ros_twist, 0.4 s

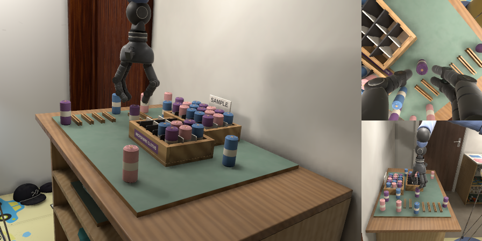R 627 76 123, 0 -1 -100, -85 52 0, 45, tips 0 -34 176, 15 33 178, -15 33 178. Base. Camera 480 -918 339, 29 92 -28, 96 -28 8

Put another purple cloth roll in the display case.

twist: {linear: {x: -0.001, y: 0.002, z: -0.009}, angular: {x: 0.00, y: 0.00, z: 0.00}}
gripper: {position: 0.044}
thumb: {thumb_x: 0.000, thumb_y: 0.000, thumb_z: 0.000}
index: {index_x: 0.000, index_y: 0.000, index_z: 0.000}
middle: {middle_x: 0.000, middle_y: 0.000, middle_z: 0.000}
cmd_vel: {linear: {x: 0.000, y: 0.000}, angular: {z: 0.000}}
